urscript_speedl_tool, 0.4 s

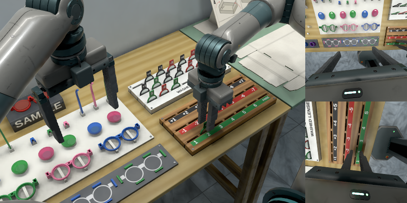R 123 734 648, 0 100 0, 57 0 -82, 26. L -164 508 472, 0 100 0, 75 0 66, 128. Base. Camera 771, -3 70 71, 100 5 0

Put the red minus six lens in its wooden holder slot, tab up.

speedl(in_tool([-0.001, -0.022, -0.070, 0.00, 0.00, 0.00]), a=5) # right
rq_move(203) # right
speedl(in_tool([0.000, 0.000, 0.000, 0.00, 0.00, 0.00]), a=5) # left
rq_move(0) # left
set_base([0.000, 0.000, 0.000])
